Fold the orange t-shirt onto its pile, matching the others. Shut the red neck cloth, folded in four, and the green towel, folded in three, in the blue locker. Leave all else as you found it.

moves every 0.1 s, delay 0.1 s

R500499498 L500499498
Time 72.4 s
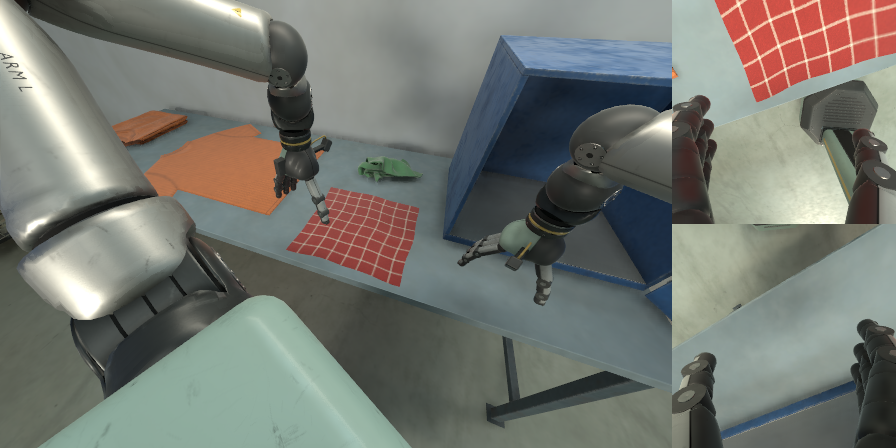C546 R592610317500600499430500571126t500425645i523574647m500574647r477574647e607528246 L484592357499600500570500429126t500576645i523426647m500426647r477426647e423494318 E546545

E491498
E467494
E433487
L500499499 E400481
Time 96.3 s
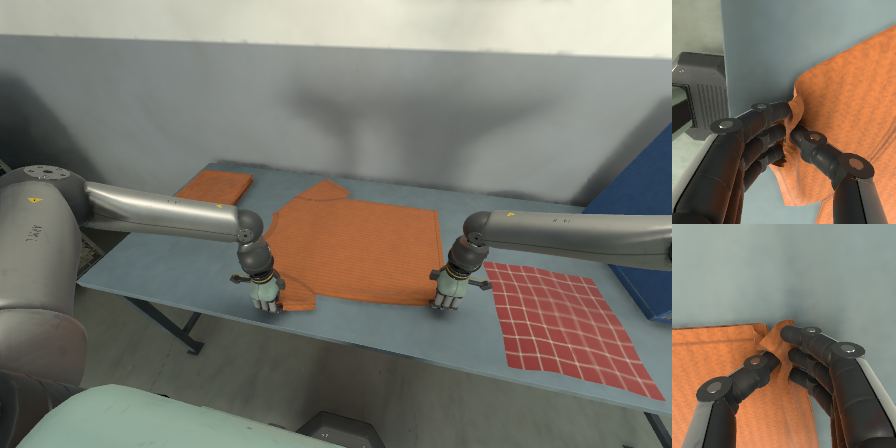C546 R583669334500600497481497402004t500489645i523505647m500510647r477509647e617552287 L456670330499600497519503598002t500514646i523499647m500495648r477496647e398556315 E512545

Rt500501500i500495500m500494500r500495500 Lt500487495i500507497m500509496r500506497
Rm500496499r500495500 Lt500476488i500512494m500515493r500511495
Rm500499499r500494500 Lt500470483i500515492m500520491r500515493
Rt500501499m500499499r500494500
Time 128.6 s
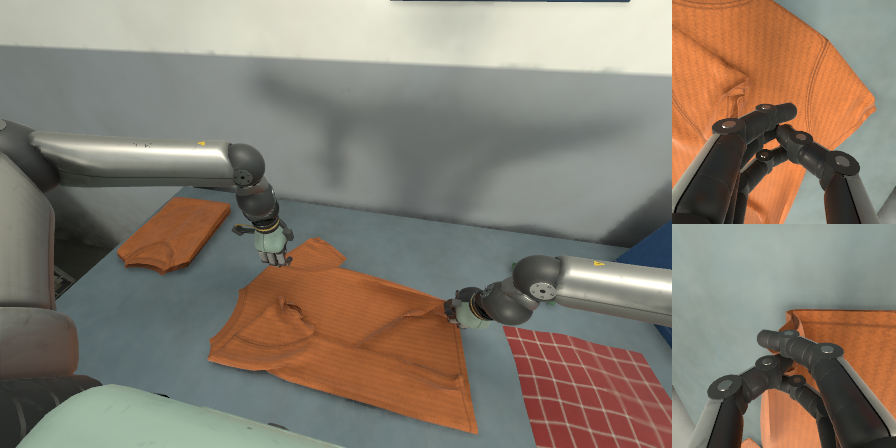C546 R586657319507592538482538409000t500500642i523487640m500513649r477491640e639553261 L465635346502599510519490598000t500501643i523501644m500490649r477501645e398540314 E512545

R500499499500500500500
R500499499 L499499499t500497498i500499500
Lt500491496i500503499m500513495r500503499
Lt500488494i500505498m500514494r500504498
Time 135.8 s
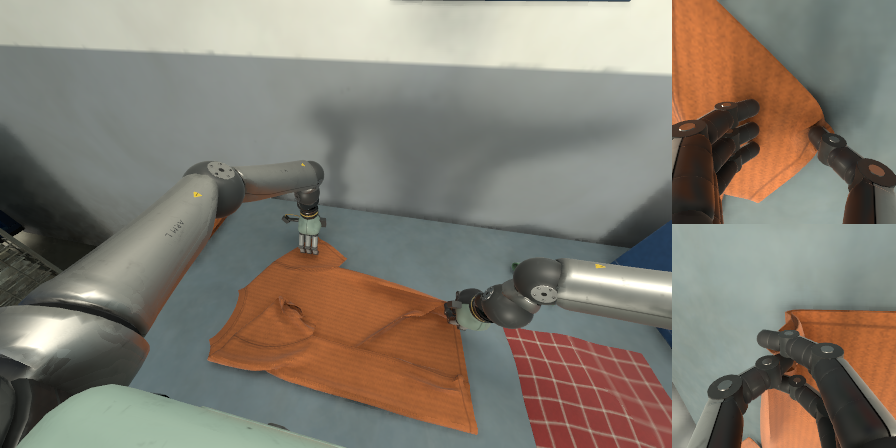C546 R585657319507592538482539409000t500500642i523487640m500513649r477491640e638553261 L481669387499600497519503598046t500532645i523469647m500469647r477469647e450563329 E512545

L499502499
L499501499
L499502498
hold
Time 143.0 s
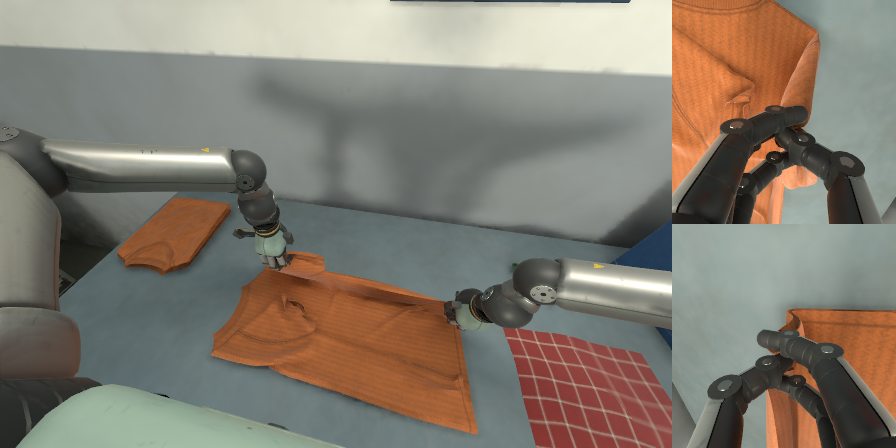C546 R586657319507592538483539409000t500500642i523487640m500513649r477491640e638552262 L464638347502600510519490598000t500502641i523511640m500487650r477512641e399542315 E512545

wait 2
R500500498501500500500 L499500496
R499500497 L499500493501500499500
R499500495502500500500 L498500489
R499500494503500499500 L497500486
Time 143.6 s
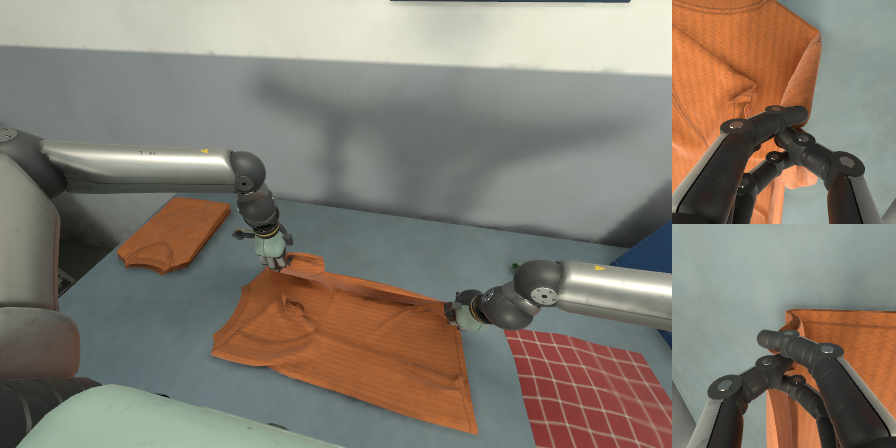C546 R585657319507592539483540410000t500500642i523487640m500513649r477491640e639553260 L464638346502599510519489598000t500502641i523511640m500487650r477512641e397543313 E512545

R499500493503501499500 L496502483
R498501493503501499500 L496503482501501500500
R499502493504500499500 L496504481
R499501493504500499500e505509493 L496505481501500500500
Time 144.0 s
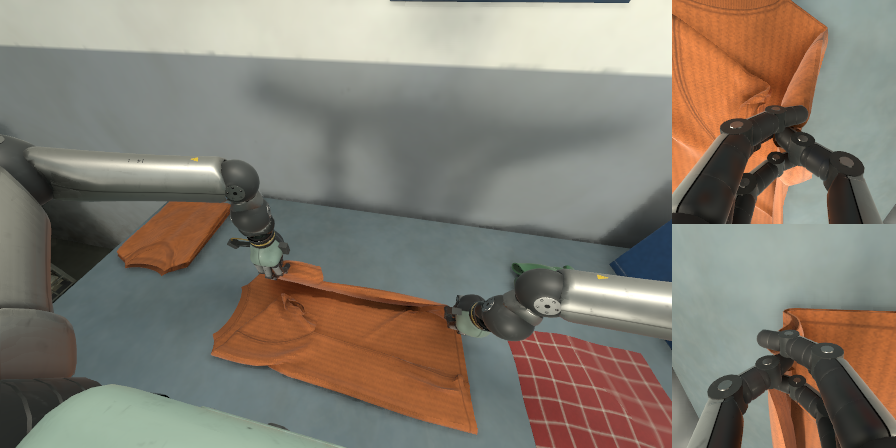C546 R585658316509589544483545412000t500500642i523487640m500513649r477491640e640555259 L462640338503599511520488597000t500501641i523511640m500487650r477513640e394544311 E512545

R499501493504500499500e505512491 L496505481
R499502493504500499500e504511491 L495506481
R498502493503500500500 L495508482501500500500
R498502493503500500500 L496509483
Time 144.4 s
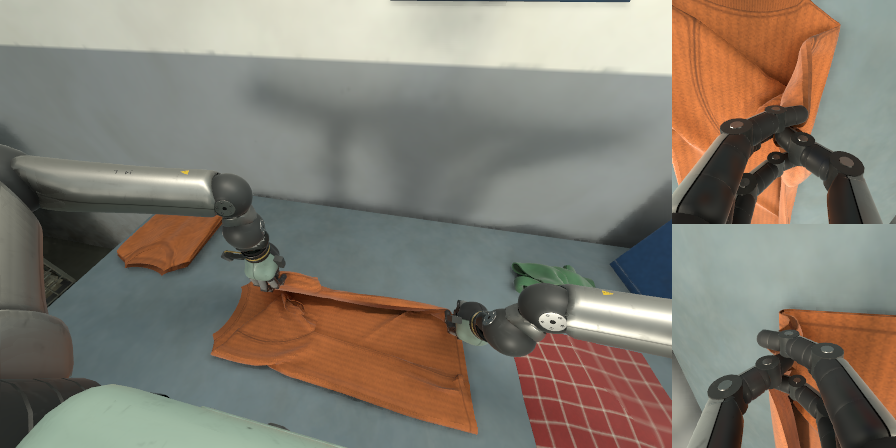C546 R584659314510587549483550415000t500500642i523487640m500513649r477491640e642559255 L460643330503599513520487597000t500501641i523511640m500487650r477513640e391546309 E512545

R499502493 L497510484501500499500
R499502494502500499500 L497511485501500499500
R498503494503500499500 L497512485501500500500e498505499
R498503494503500500500 L497512486502500500500e498504499
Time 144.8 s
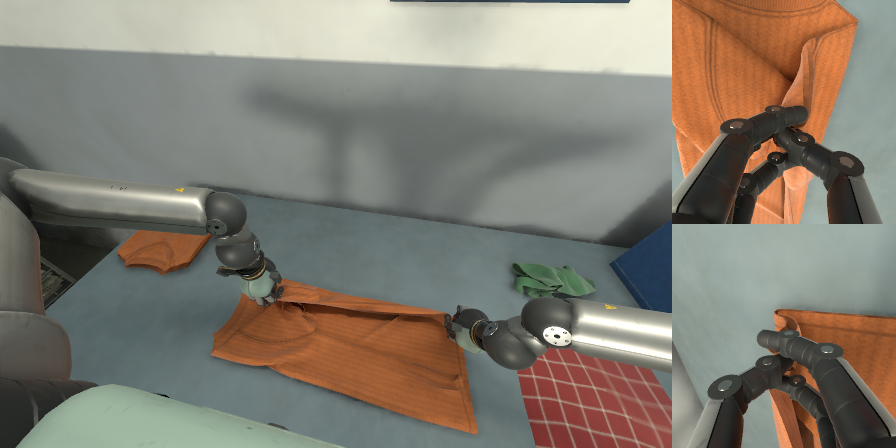C546 R584660311511585551484553416000t500500642i523487640m500513649r477491640e642561253 L459647324503599514520485597000t500501641i523511640m500487650r477514640e390549308 E512545

R499503494502500500500 L497512487
R499503494502500500500e502508491 L497513486502500499500
R499504494e502510490 L497514487503500499500
R499503494501500500500e503509490 L497514487503500499500
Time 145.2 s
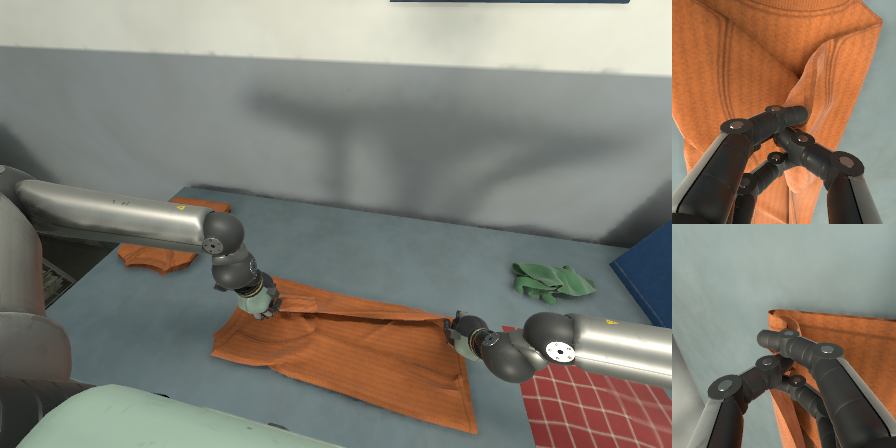C546 R583662309511584554484555418000t500500642i523487640m500513649r477491640e644564249 L458654318504598518519482596000t500501641i523511640m500487650r477514639e388553307 E512545

R499503495502500499500 L497515488503500499500
R499504495 L497515489504500500500
R499504495501500500500 L498513491503499500500
R500503496 L498511493502500499500
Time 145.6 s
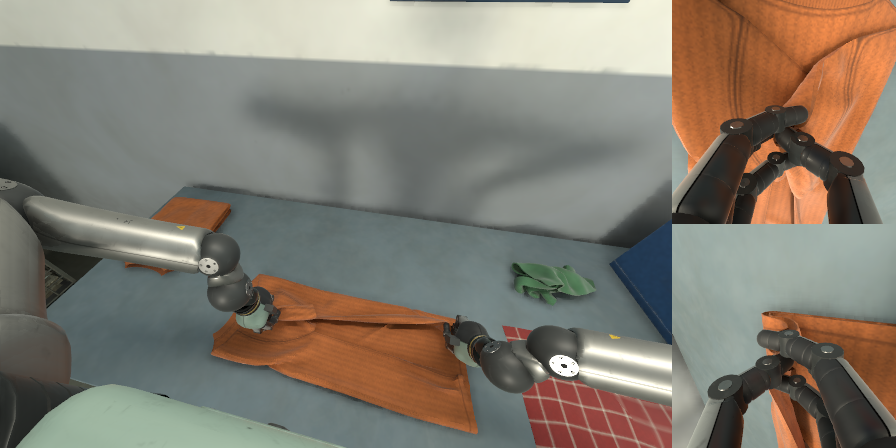C546 R583664307511582556484557419000t500500642i523487640m500513649r477491640e644566247 L457661314505597522519477596000t500501640i523511640m500487650r477514639e387558306 E512545

R500502497501500500500 L499507495502500499500
L499504496
Lm500527488
L499500499
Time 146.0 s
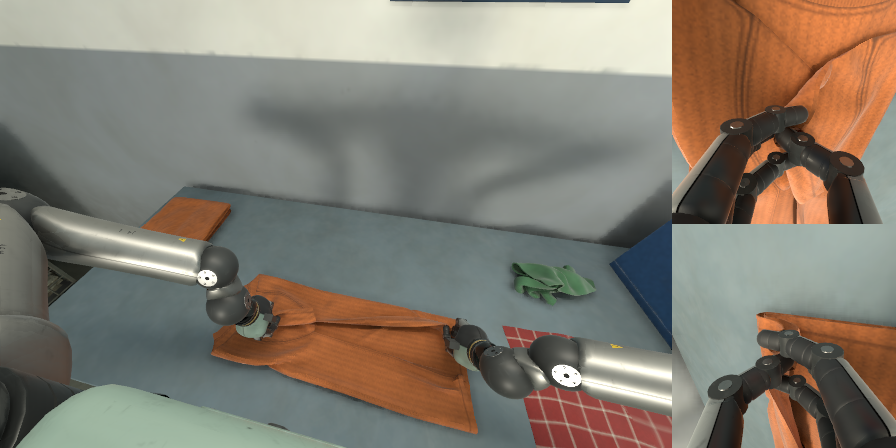C546 R583664307511582556484557420000t500500642i523487640m500513649r477491640e645567246 L457663313505597524519476595000t500501640i523511640m500487650r477514639e386560306 E512545

L499500499
hold
hold
hold
R499499499499500501500
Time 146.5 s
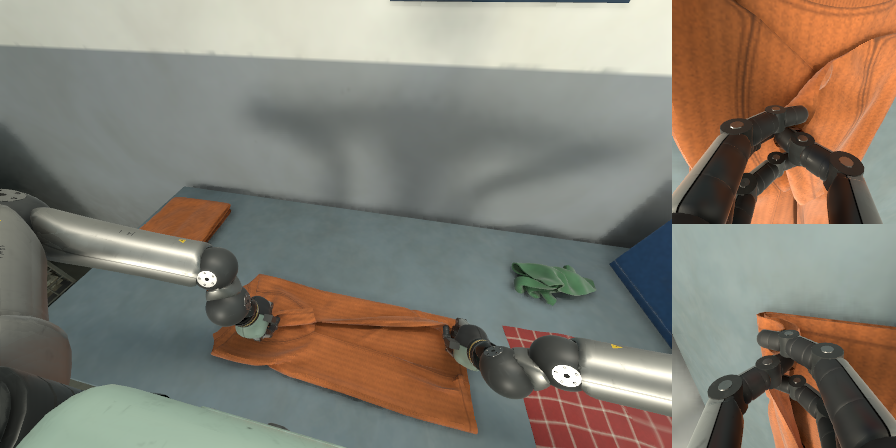C546 R583664307511582556484557420000t500500642i523487640m500513649r477491640e645567246 L457663313505597524519476595000t500501640i523511640m500487650r477514639e386560305 E512545

R499499499497500501500t500510493i500508503m500483493r500507503 L500499499499500501500t500492494i500492502m500518491r500491503
R499499500495499501500t500486501i500525506m500504497r500523506 L500498499498500501500t500514503i500474507m500497497r500471508
R500498501493500501500t500467504i500546507m500518498r500537507 L500498500497500501500t500529505i500462507m500479497r500459507
R501497500490500502500t500460504i500538505m500518498r500538504 L500498500496500501500t500537505i500461504r500459504
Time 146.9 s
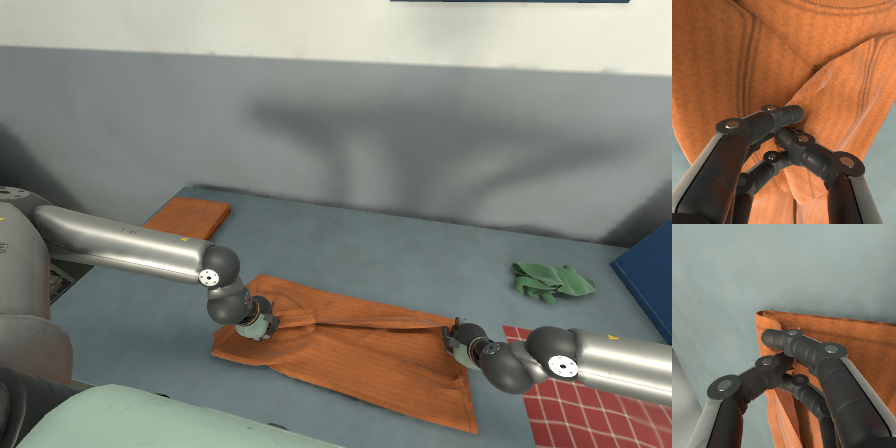C546 R583664307510585552484553417001t500496641i523500644m500515648r477503644e643565250 L457663312504598522519478596001t500505641i523497644m500486648r477498645e387559306 E512545

R500497500489500502500t500468502m500521499 L500497499496500501500t500532503m500480499
R500497500489500502500t500482500i500515499r500516499 L500497499496500501500t500519500i500484499m500488499r500484499
R500497500489500502500 L500498499495500501500t500508500
R500497500489500502500t500498500m500503500 L500498499495500501500i500496500m500497500r500496500
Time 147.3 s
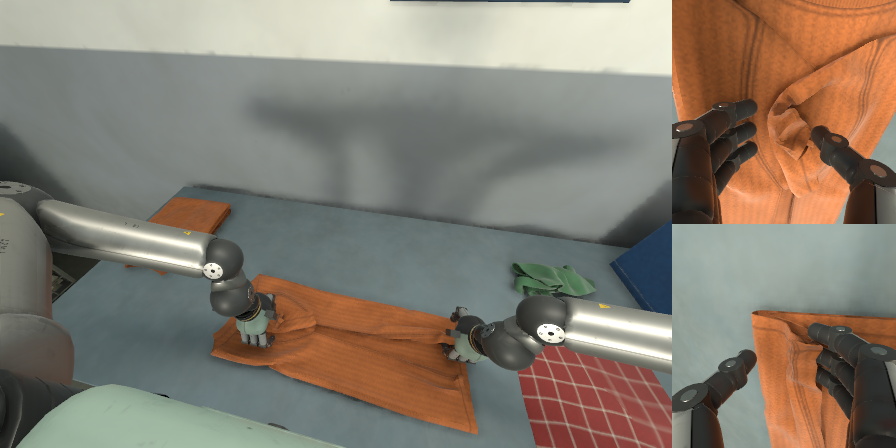C546 R583663307507593536482536409059t500461645i523535647m500537646r477537646e641562256 L457662312503599514519486597059t500539645i523463646m500463647r477464646e389558308 E512545

R500496500489500502500r500501500 L500497499496500501500
R500497500489501502500i500501500 L500497500496500501500
R499497501489500502500 L500498499496500501500
R500498501490500502500 L500498499496500501500
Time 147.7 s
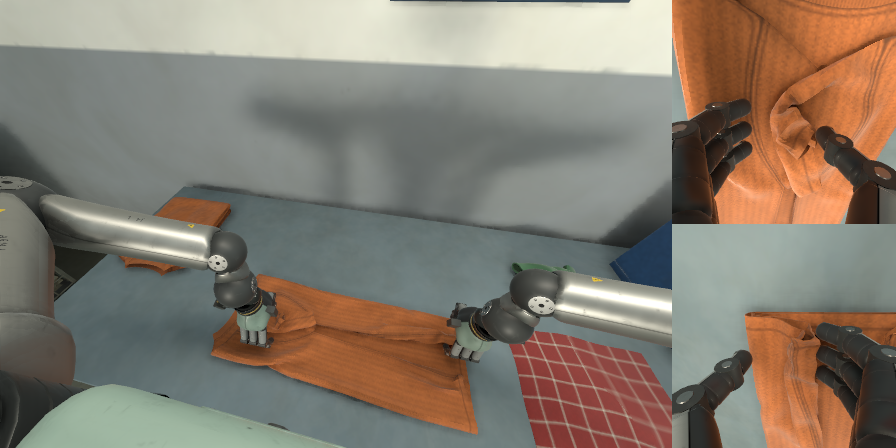C546 R583662307504598522481522404060t500460645i523538646m500538647r477538646e639559261 L457661312501600509519491598060t500539645i523462646m500462647r477462647e390556309 E512545

R500498500493500501500 L500498499497500501500
R500498500495500501500 L500499499498500500500
R499498500497500501500 L500499499498500500500
hold
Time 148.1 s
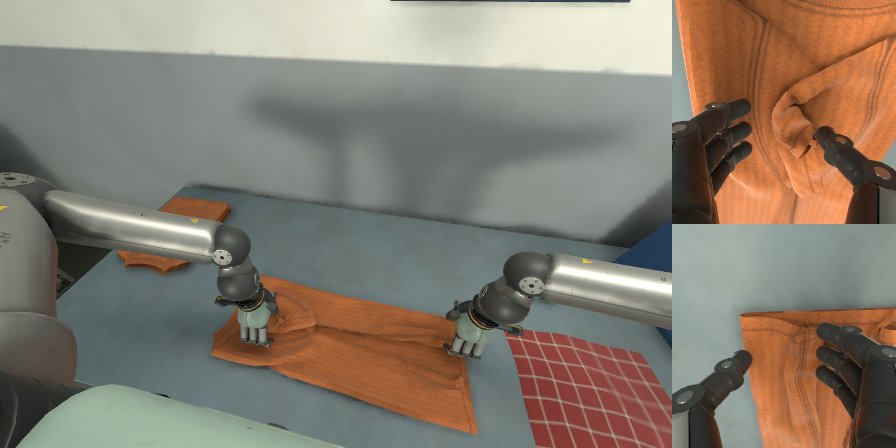C546 R583662307502599511481511403060t500461645i523538646m500538647r477538646e637558263 L457661312501600504519496598060t500539645i523462646m500462647r477462647e390556309 E512545

R500499499499500500500 L500499499
hold
hold
L501499500
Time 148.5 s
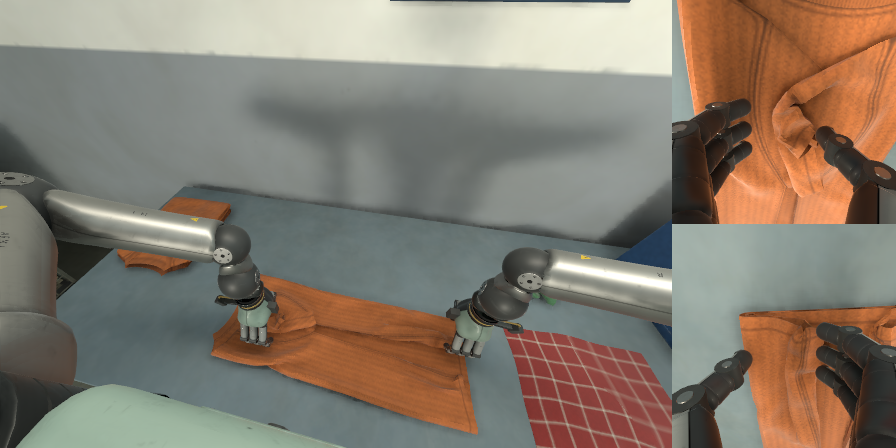C546 R583662307502599510481510402060t500461645i523538646m500538647r477538646e637558264 L457661312500600504520496598060t500539645i523462646m500462647r477462647e391556309 E512545

R500499498499500500500 L503498501499500500500e505495505
R500498498497500501500 L506498502498500501500
R500498499496500501500 L508498504497500501500
R500498499496500501500 L509498504496500501500
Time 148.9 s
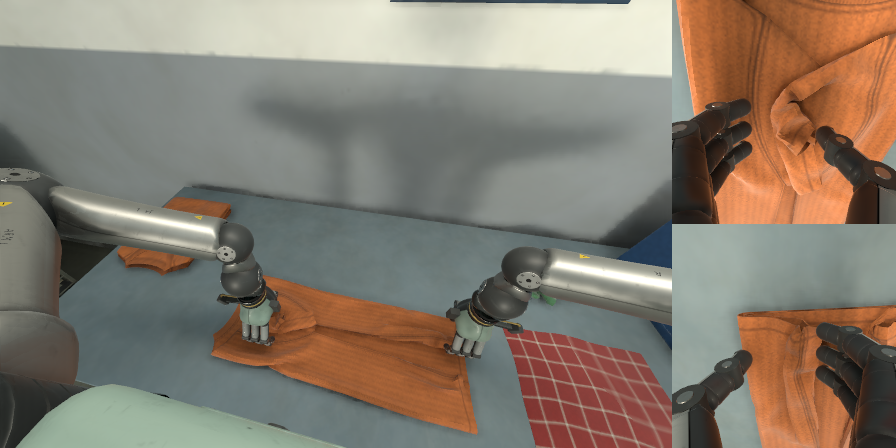C546 R583662307501600507481507402060t500461645i523538646m500538647r477538646e637558265 L459661313500600501519499598060t500539645i523462646m500462647r477462647e394555312 E512545

R499497498495500501500 L510497505496500500500
R500498497494500501500 L510497505496500500500
R500498498494500501500 L511497505495500501500
R499498498493499501500 L511497505494500502500
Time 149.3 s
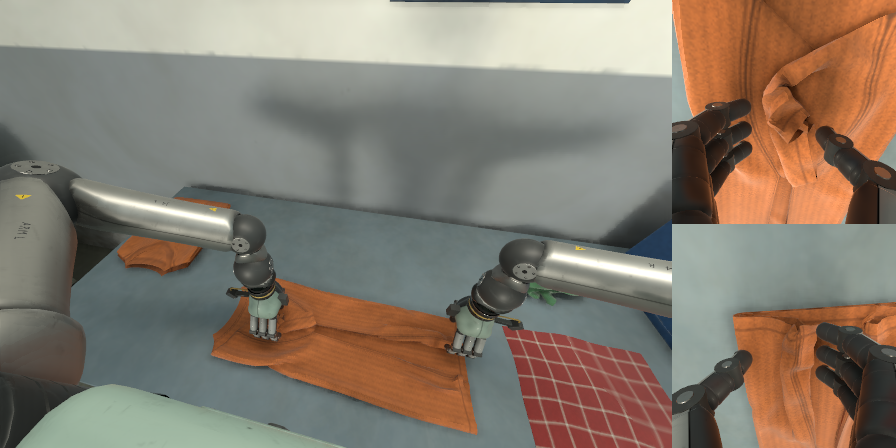C546 R583661306500600499480499402060t500461645i523538646m500538647r477538646e635557267 L463660315499600495519505598060t500539645i523462646m500462647r477462647e400554316 E512545

R500499498491499501500 L511498506493500501500
R500499498489500502500 L511499506492500501500
R499499497488500503500e489495516 L509500504491500502500
R498502497490500502500 L506502502492500502500
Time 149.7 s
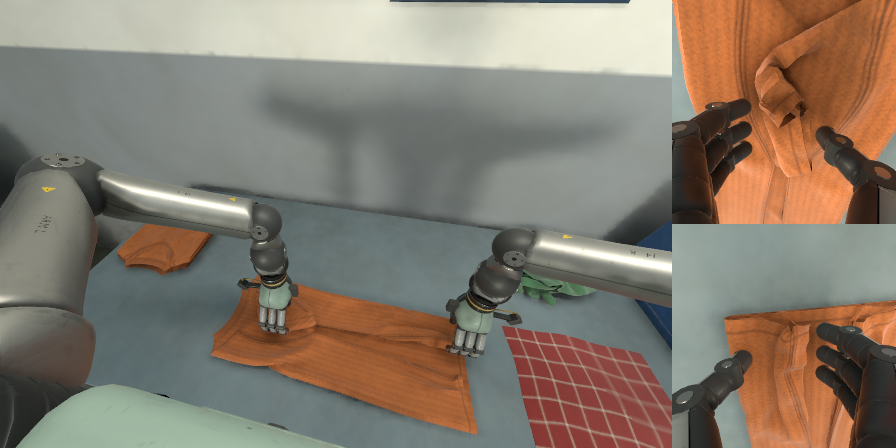C546 R582661305496598482482482403060t500461645i523538646m500538647r477538646e632556272 L468659318496598482519519596060t500539645i523462646m500462647r477462647e407554320 E512545

R499505497494500501500e491498512 L503506501495500501500
R500508497497500501500e495500509 L501509499498500500500
R500509497 L499510497
R499508495 L498508494
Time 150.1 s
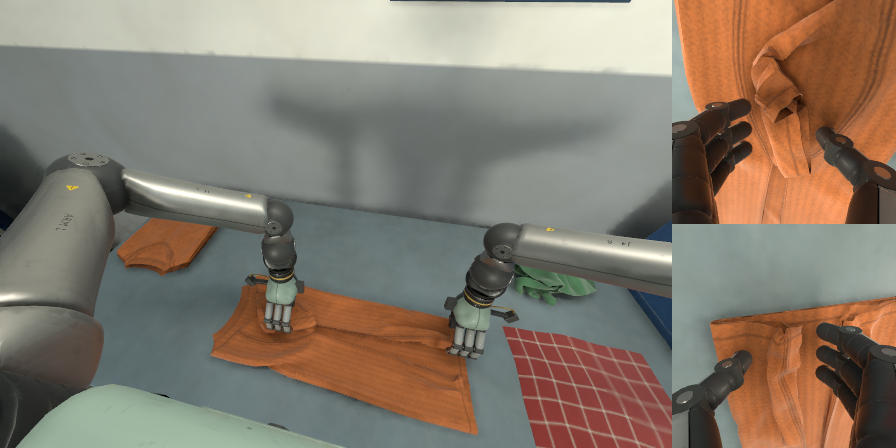C546 R582664304495597476482476405060t500461645i523538646m500538647r477538646e629556275 L469663318495597477518524595060t500539645i523462646m500462647r477462647e410556321 E512545

R499505494 L498504492
R499503493 L498501489
R498501493 L497500488
R498500493 L497499487
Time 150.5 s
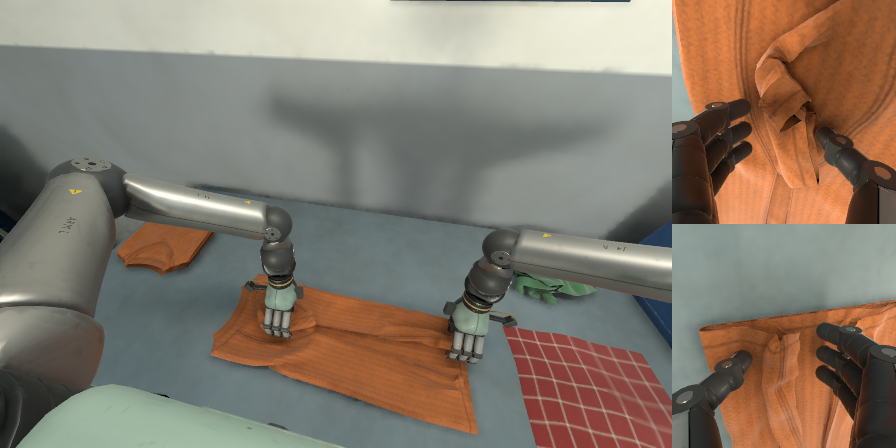C546 R582665301495597477482476405060t500461645i523538646m500538647r477538646e630557274 L468664315495597477519523595060t500540645i523462646m500462647r477462647e408557321 E512545

R499500493 L497499487
R499499492 L497498487
R498499492 L497497487e499497500
R498499492 L497495488
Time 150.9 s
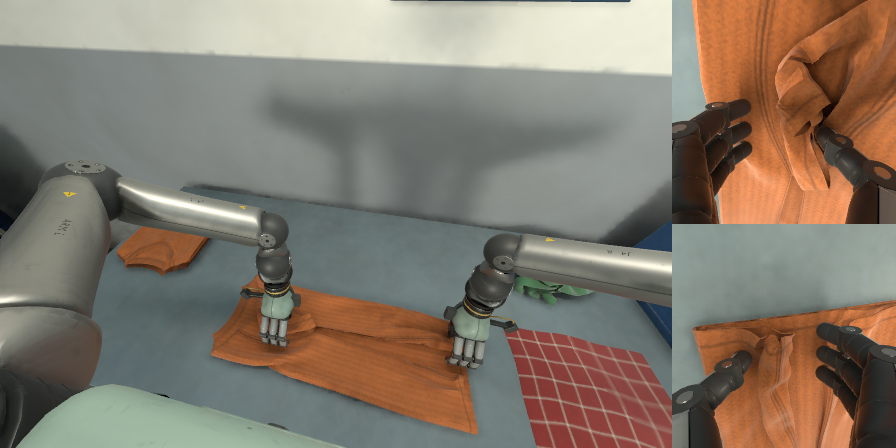C546 R581665299495597477482476405060t500461645i523538646m500538647r477538646e631557272 L467663309495597477519523595060t500540645i523462646m500462647r477462647e406557320 E512545

R499499492 L496494488
R499499492 L496495489
R498500492 L496496489
R498500492 L496497488
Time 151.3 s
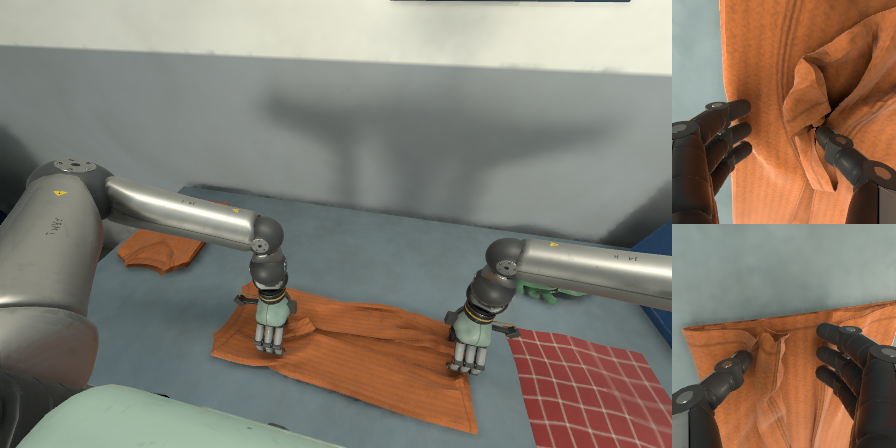C546 R581666295495597477482476405060t500460645i523538646m500538647r477538646e632557271 L465661304495597477519523595060t500540645i523462646m500462647r477462647e404556319 E512545

R498500492 L496498488
R498499491 L496499487
R498499491 L495499487t500500499
R498499491 L495499487
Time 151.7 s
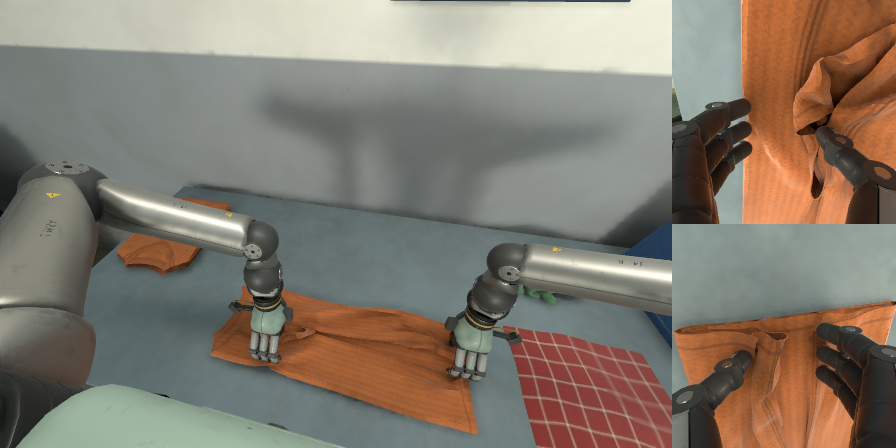C546 R580666292495597477482476405060t500460645i523538646m500538647r477538646e633558270 L463661299495597477519523595060t500540645i523462646m500462647r477462647e402557317 E512545

R498500491 L496500488
R498500491 L496502488
R498499491 L496503488
R499499490 L496503488
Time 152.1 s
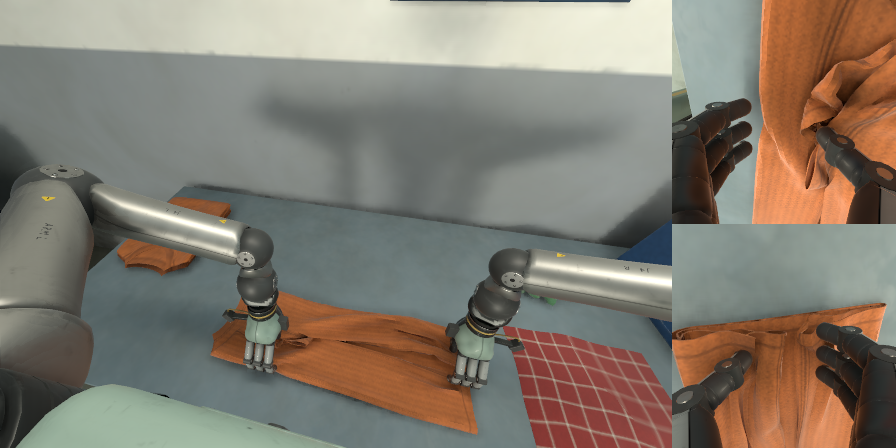C546 R579666288495597477482476405060t500460645i523538646m500538647r477538646e634558268 L462662294495597477519523595061t500540644i523462646m500462647r477462647e400558316 E512545

R499499490 L495503488
R498500490 L495502488
R498500491 L496501488t500499501
R498499491 L496502488
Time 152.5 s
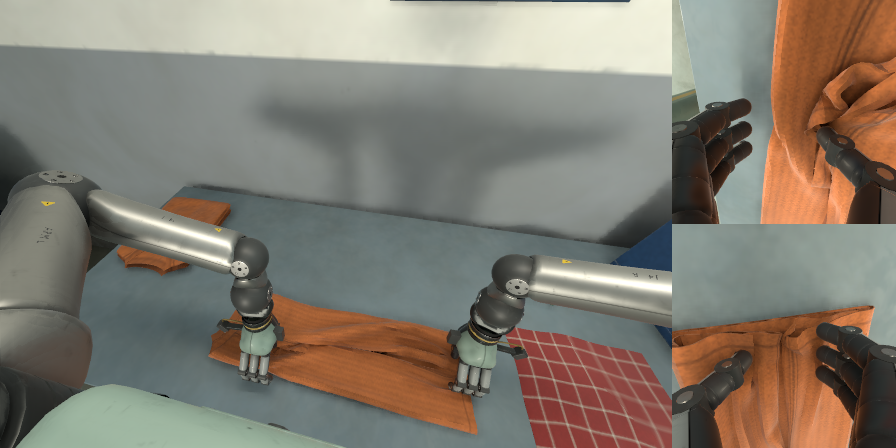C546 R579666285495597477482476405060t500460645i523538646m500538647r477538646e635559267 L460663289495597477519523595061t500540645i523462646m500462647r477462647e399560315 E512545

R498499491 L496502488
R498499491 L496501489
R499499493 L497500491
R499499495 L498500493
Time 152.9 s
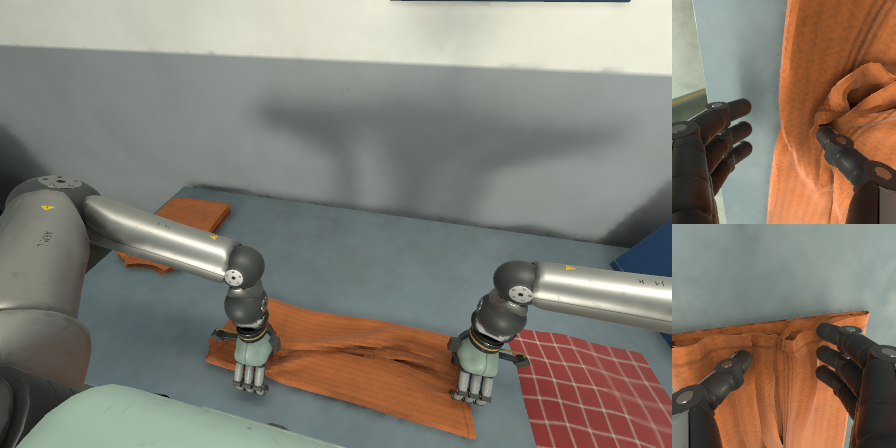C546 R578665282495597477482476405060t500460645i523538646m500538647r477538646e636559265 L458663285495597477519523595061t500540645i523462646m500462647r477462647e398561314 E512545

L498500495e503498501
R499499498
Lt500499499
hold
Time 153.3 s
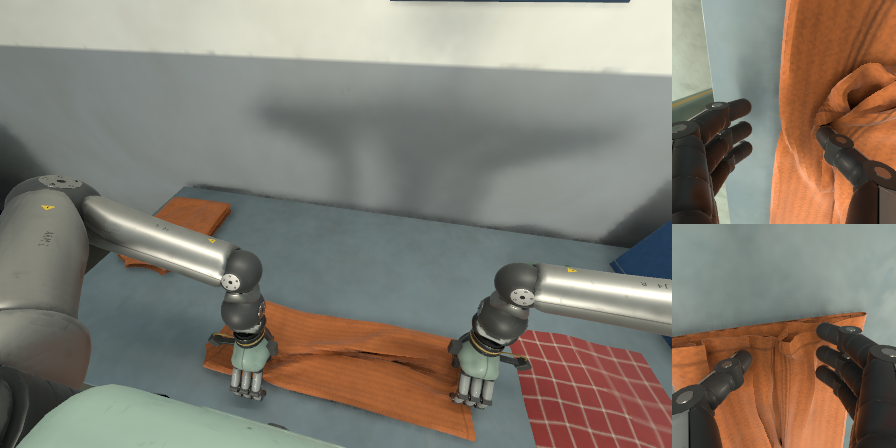C546 R578665281495597477482476405060t500460645i523538646m500538647r477538646e636559265 L458664284495597477519523595060t500540645i523462646m500462647r477462647e398560315 E512545

hold
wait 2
R500496499 L500496500
R500491499501500499500e500491501 L500492500
R500485500 L500486500
